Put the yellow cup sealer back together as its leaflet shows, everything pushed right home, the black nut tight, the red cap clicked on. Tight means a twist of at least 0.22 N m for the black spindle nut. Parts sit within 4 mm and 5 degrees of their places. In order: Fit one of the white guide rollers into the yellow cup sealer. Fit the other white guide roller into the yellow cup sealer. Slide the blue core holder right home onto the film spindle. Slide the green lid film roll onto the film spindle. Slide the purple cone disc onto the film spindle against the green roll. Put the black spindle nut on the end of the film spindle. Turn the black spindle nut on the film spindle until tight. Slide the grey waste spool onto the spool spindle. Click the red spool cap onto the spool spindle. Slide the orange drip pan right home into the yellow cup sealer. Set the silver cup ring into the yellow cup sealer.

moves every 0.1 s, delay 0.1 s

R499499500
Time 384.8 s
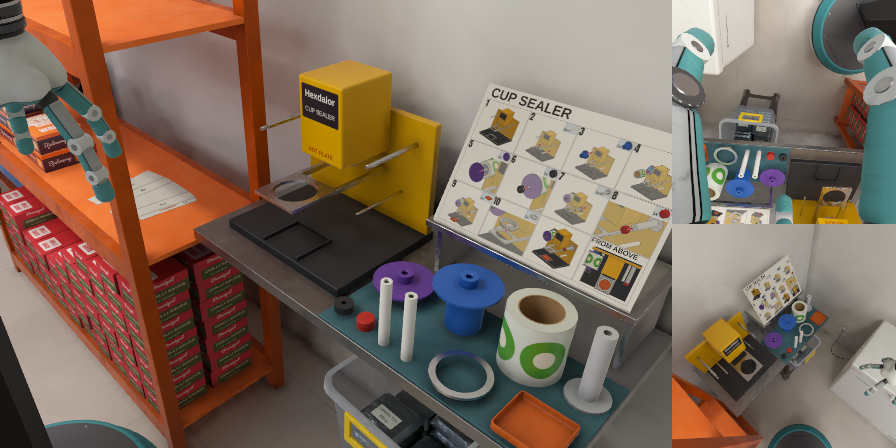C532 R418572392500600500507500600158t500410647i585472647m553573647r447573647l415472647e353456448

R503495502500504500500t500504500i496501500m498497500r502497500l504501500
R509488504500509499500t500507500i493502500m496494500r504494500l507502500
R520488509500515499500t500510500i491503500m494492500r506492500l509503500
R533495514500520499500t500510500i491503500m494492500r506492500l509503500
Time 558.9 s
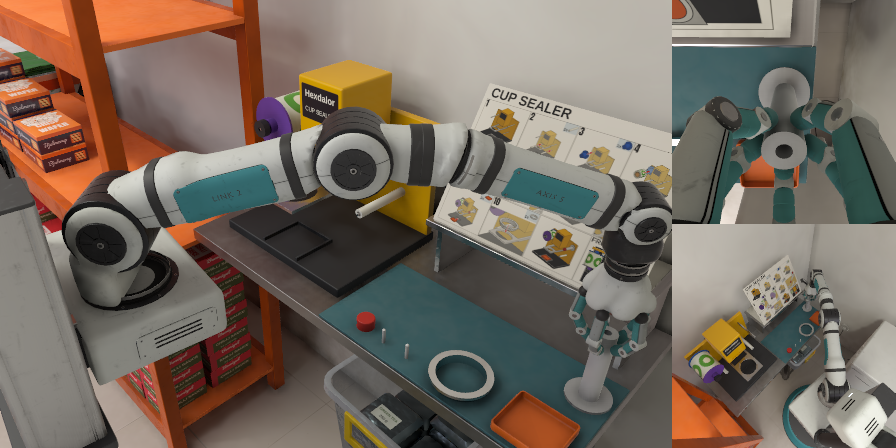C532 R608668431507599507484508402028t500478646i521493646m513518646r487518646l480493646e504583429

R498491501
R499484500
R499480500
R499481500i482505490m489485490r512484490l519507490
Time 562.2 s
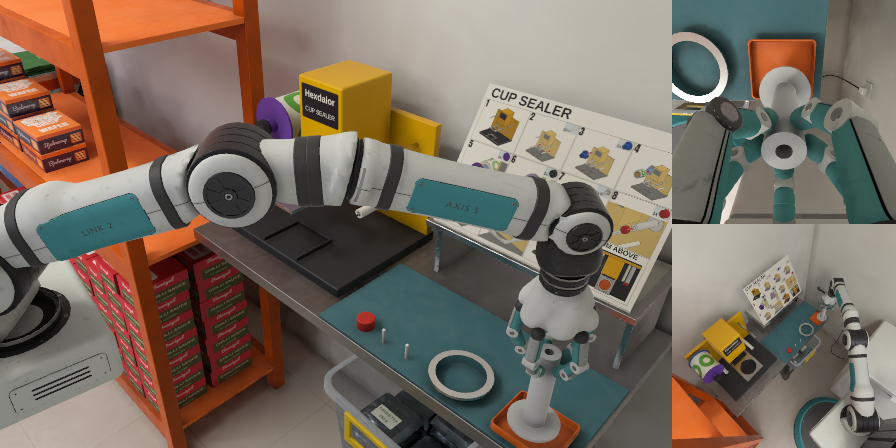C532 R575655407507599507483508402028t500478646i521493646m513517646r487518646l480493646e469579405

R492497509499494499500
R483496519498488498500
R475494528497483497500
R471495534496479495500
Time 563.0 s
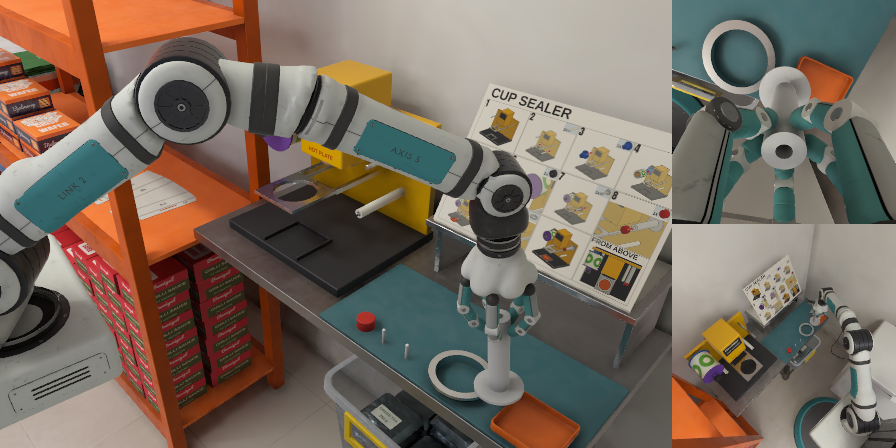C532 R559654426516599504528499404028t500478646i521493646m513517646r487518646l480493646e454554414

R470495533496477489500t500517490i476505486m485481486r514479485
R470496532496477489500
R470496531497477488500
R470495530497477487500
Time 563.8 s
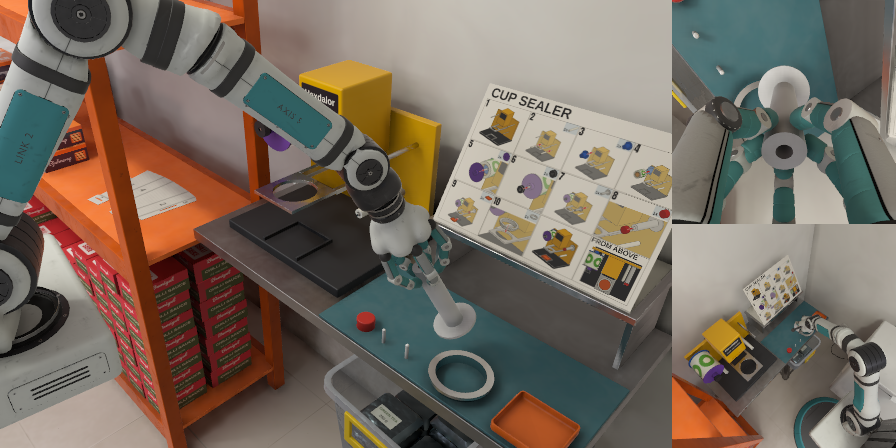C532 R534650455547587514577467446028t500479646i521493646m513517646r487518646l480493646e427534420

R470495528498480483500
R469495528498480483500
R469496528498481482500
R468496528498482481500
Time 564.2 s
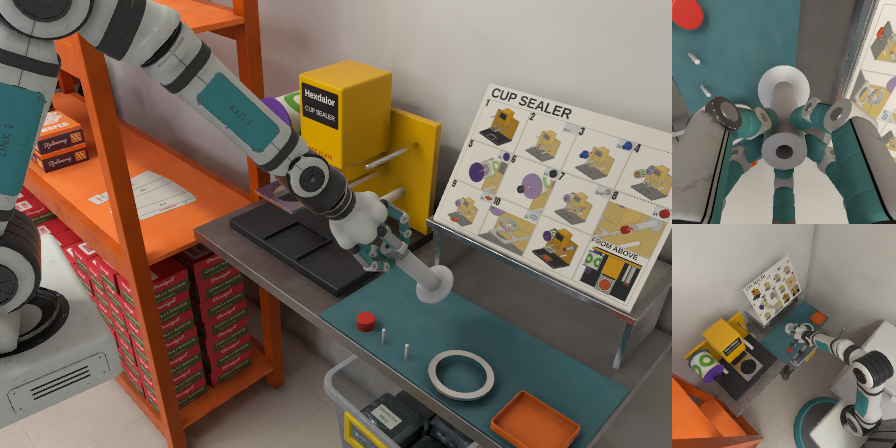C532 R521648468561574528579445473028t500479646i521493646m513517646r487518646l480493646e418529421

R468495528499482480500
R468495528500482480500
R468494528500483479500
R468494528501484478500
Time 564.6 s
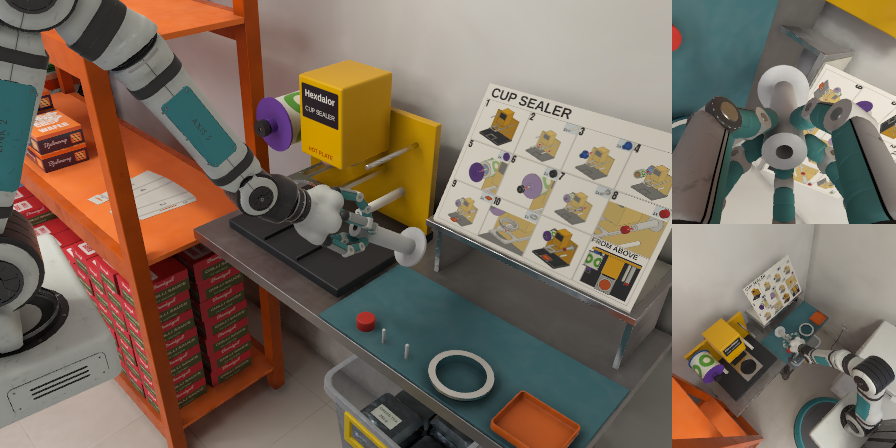C532 R508646481571555545563423494028t500479646i521493646m513517646r487518646l480493646e413528423

R467495529502484478500
R468495529503485478500
R471494529505487478500
R475494527505488480500
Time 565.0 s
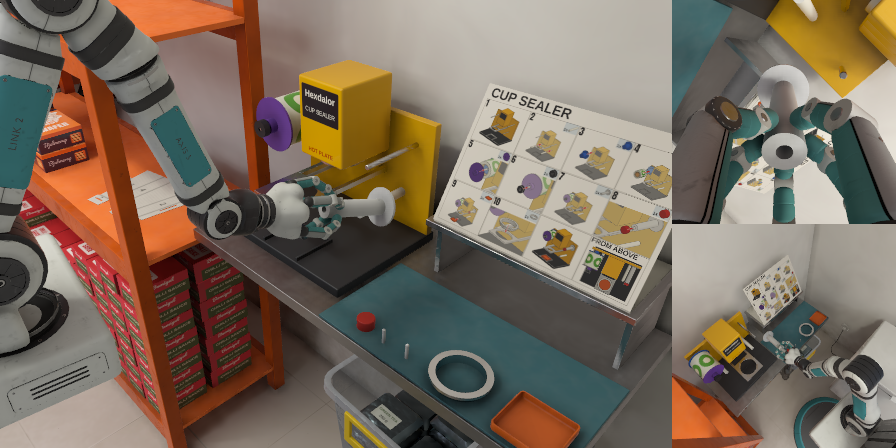C532 R493643495572530562535406505028t500479646i521493646m513517646r487518646l480493646e416531430

R486496522505492484500
R498497515505496489500
R502498507503498495500
R501498501501499498500
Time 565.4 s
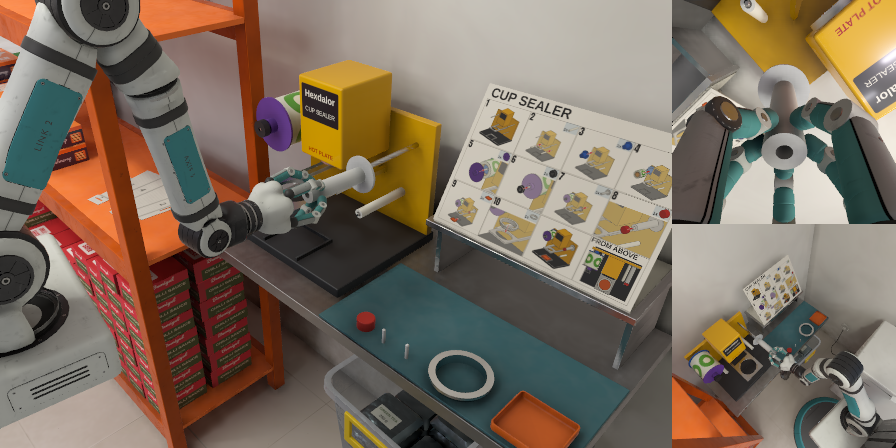C532 R487641506569509572511401501028t500479646i521493646m513517646r487518646l480493646e423538441

hold
hold
hold
hold
R500499498
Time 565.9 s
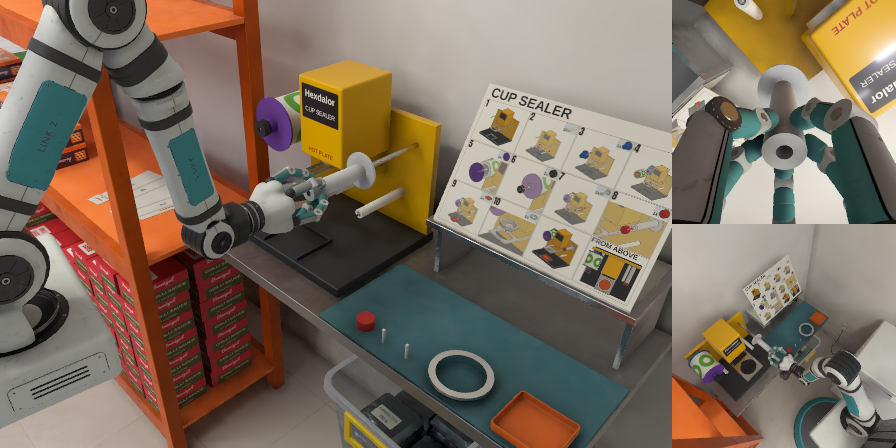C532 R487641506568507573510400501028t500479646i521493646m513517646r487518646l480493646e424539441

R501499497
R501499497
Ri476504486m484482486r515479485l523510485
hold
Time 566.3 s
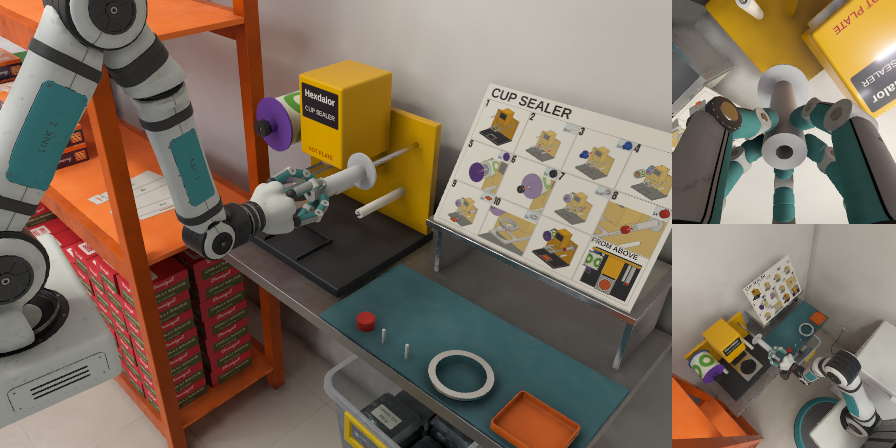C532 R487641506568507573510400501028t500479646i521493646m513518646r487518646l480494646e424539441

hold
R505500503502500499500
R510500507503499498500
R511500508502499498500
R508499506
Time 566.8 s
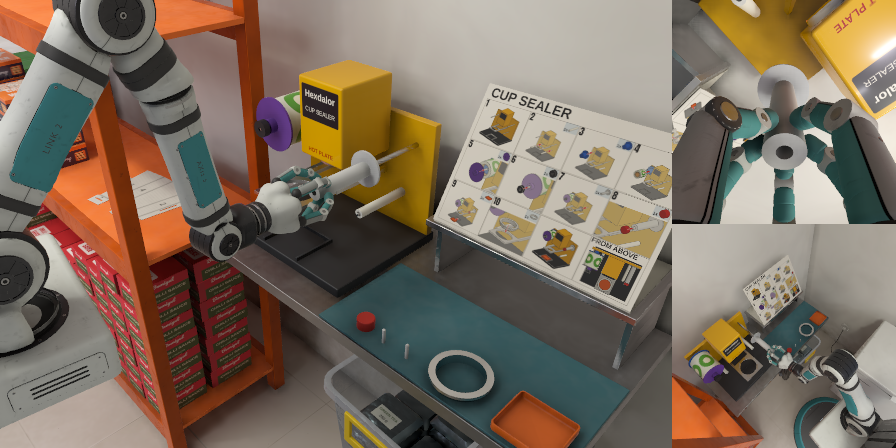C532 R490642508568504574508400498028t500479646i521493646m513518646r487518646l480494646e426541443

R504499503
hold
hold
hold
R514498512
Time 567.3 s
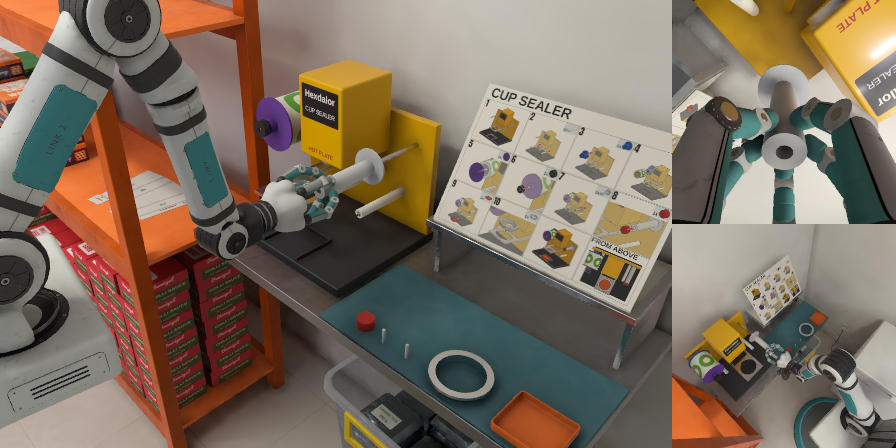C532 R492642510568504574508400498028t500479646i521493646m513518646r487518646l480494646e427542444

R528498525
R533500530
R532499530
R531498530
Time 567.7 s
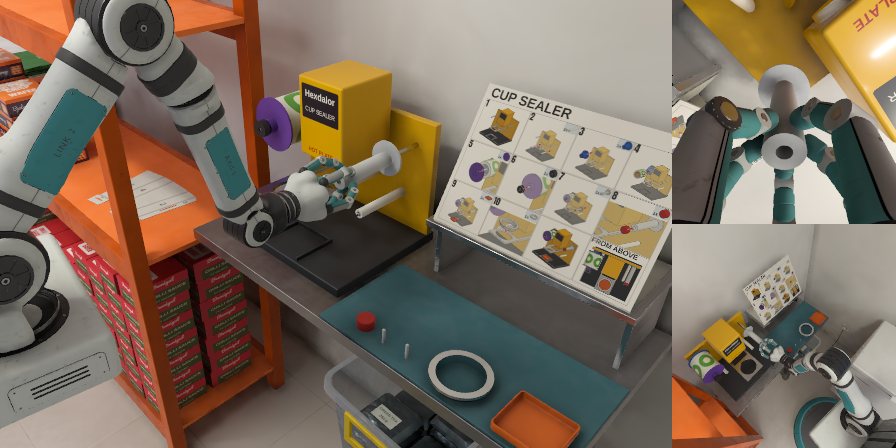C532 R503642521568504574508400498028t500479646i521493646m513518646r487518646l480494646e430545447

R531499529
R528499525
R523499521
R516499514
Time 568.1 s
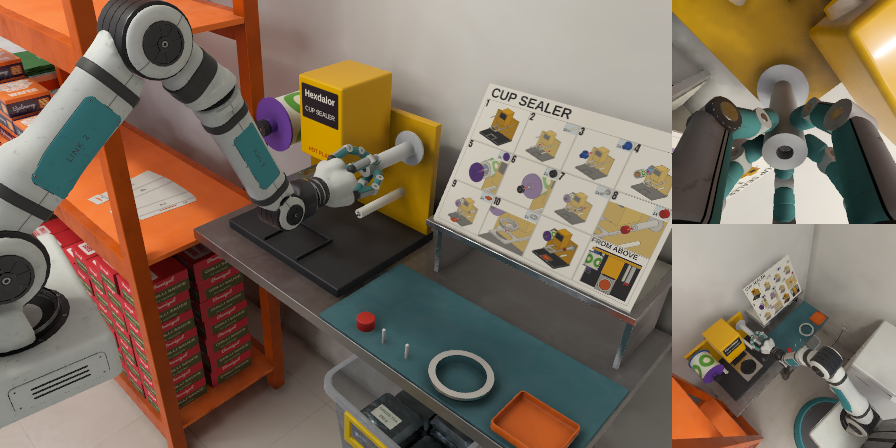C532 R516642534568504574507400498028t500479645i521493646m513518646r487518646l480494646e435551451

R509499507
R504498502
hold
hold
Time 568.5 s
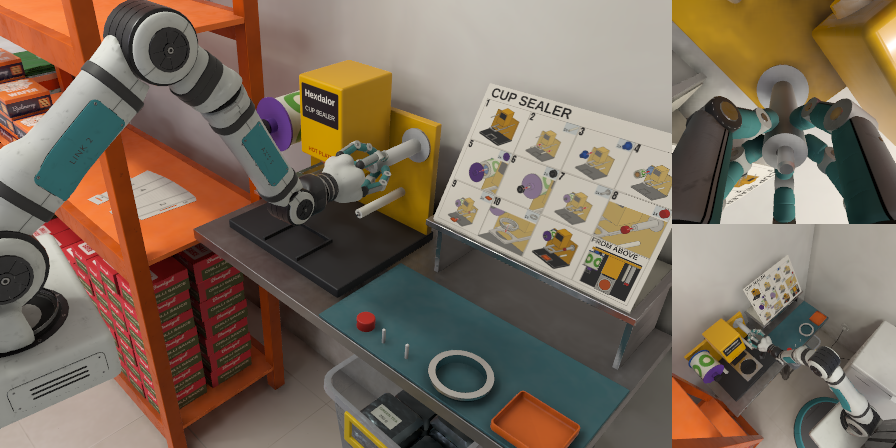C532 R519642537568504574508400498028t500479645i521493646m513518646r487518646l480494646e436554453

R502499500t500508496i487503494m491490494r508489494l512505494
R501499499t500499500i499500500m500499500r500499500l501500500
Ri501500500m500501500r499500500l499500500
Rr500500499
Rt500500499i500500499m500500499r500500499l500500499
Rt500499500m500500499r500501500l499500500
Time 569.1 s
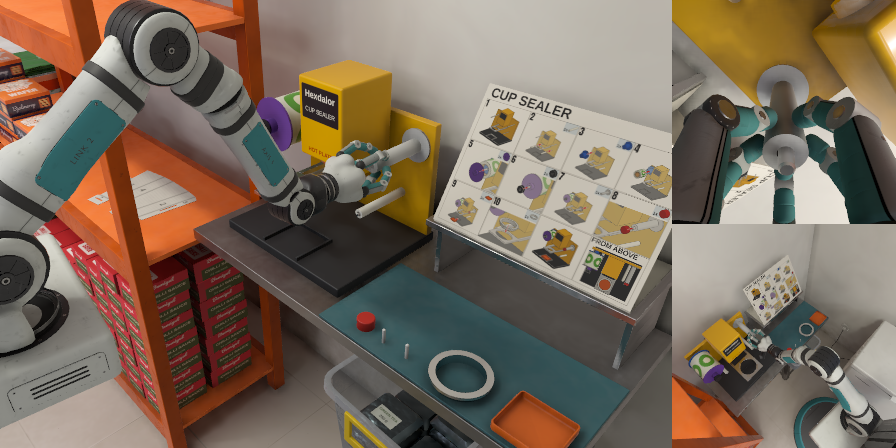C532 R520642537568504574508400498032t500477646i523493646m514520647r486519646l478493646e436554453

Rt500495500i504498500m503504500r497504500l495498500
Rt500492501i507497500m504506500r495507500l491497500
Rr496505500l493498500
Ri504499500m502503500
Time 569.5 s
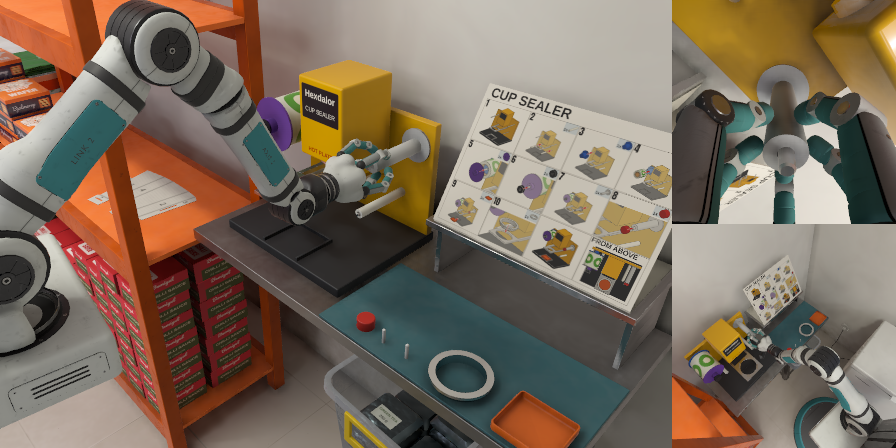C532 R520642537568504574508400498042t500471646i527491646m517523646r483524646l473491646e436554453

Rt500499500
hold
R499498499
hold
R499499498
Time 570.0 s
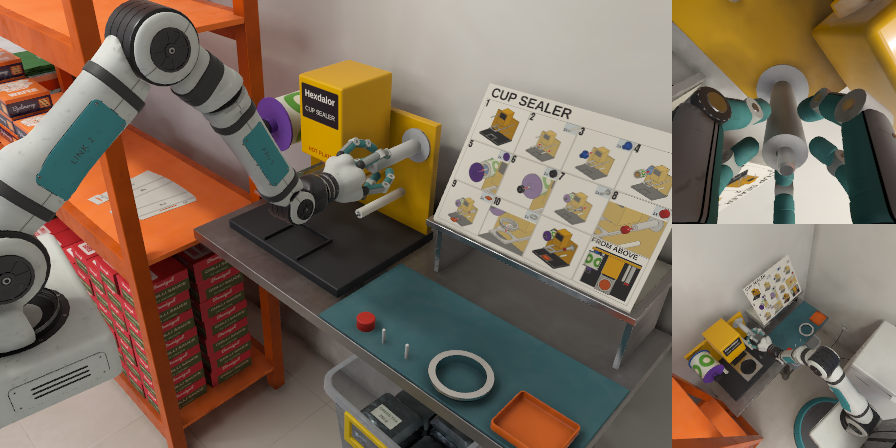C532 R519642537568504574508400498047t500469646i530490646m518525646r482525646l470491646e436554453

hold
hold
hold
R492498491
R483498483499500500500t500497500i502499500m502502500r498502500l498499500
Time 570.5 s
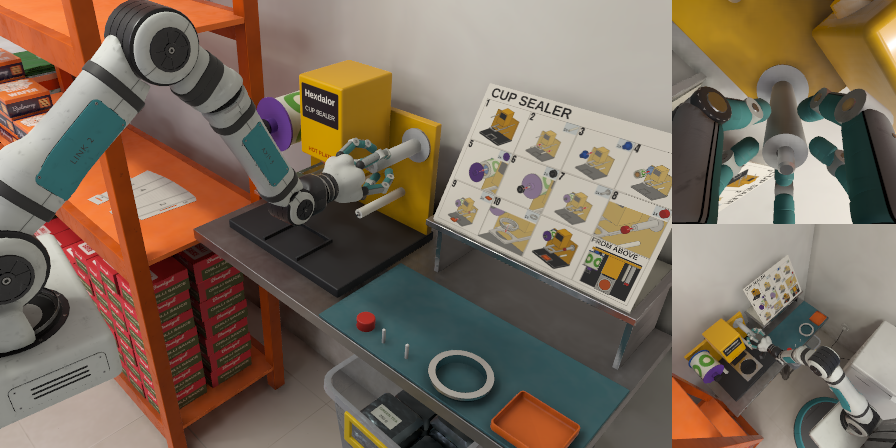C532 R519642537568504574508400498047t500469646i530490646m518525646r482525646l470491646e436554453

R478498477497501503500t500496500i503499500m502503500r498503500l497498500
R477501473495501506500
R481506469489502511500l498499500
R487511466484504516500
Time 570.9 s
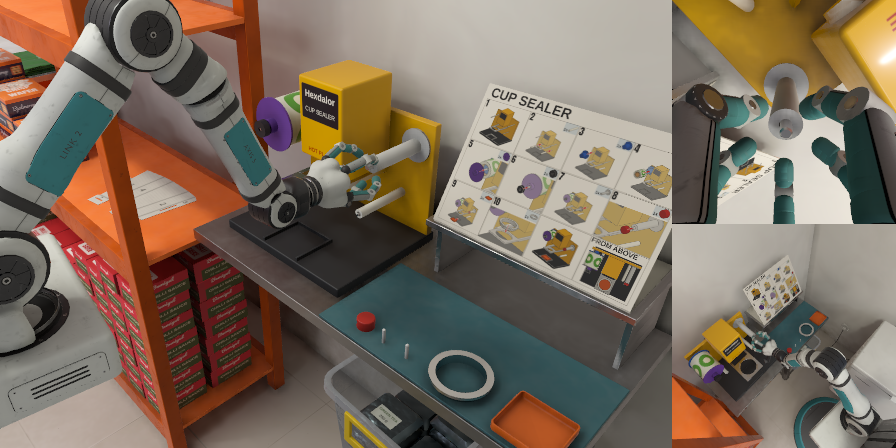C532 R511642528568510573512401503053t500465646i532490646m520527646r480528646l468489646e431547448

R494516465483505519500
R500521465482506520500
R504523466482507520500
R506523466483508520500
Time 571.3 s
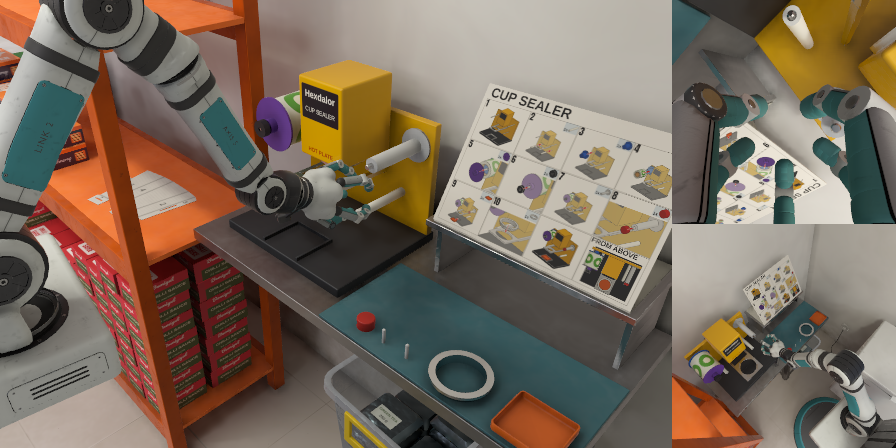C532 R507650513565545561538411525054t500465646i533489646m520528646r480528646l467489646e424537438

R507523467484508521500
R508523467485508521500
R508525467485508521500
R507526467485507522500
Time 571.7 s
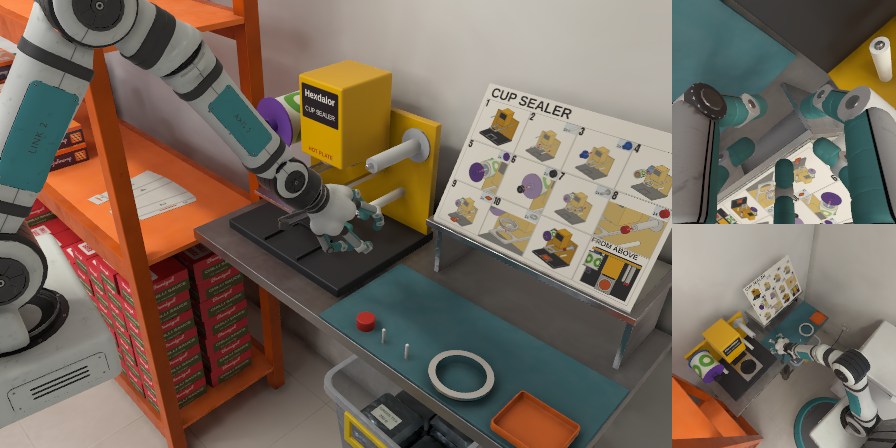C532 R510662498552576539566435538054t500465646i533489646m520528646r480528646l467489646e425536435

R508526467486508522500
R507528469487508522500
R505530473487507522500
R503530478488506520500
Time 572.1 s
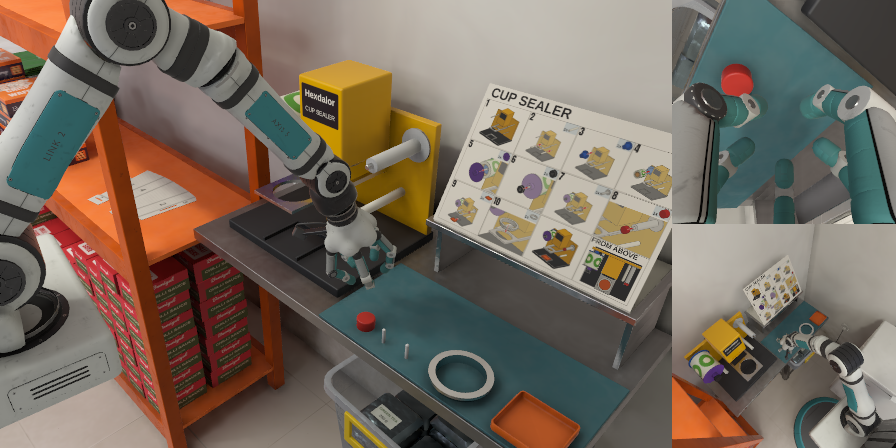C532 R513675484527595516587469539054t500465646i533489646m520528646r480528646l467489646e435543436

R502527485491504516500
R501522491494503512500
R500512496497501507500
R499503499499500502500
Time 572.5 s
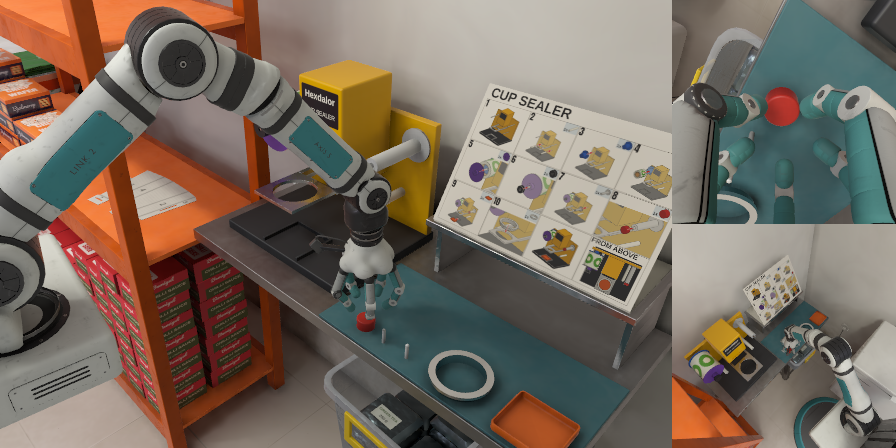C532 R513687477502600501594498535054t500465646i533489646m520528646r480528646l467489646e446555440

hold
hold
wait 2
R500500500
hold
